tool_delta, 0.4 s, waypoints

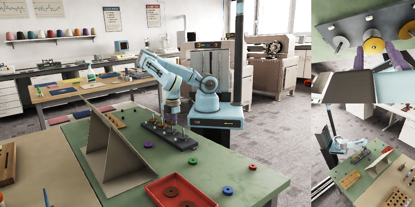R 58 394 959, 0 100 0, -53 0 85, 47. Base. Camera 481, -2 29 96, 100 8 0

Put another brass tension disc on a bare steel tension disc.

R501500533500500500492
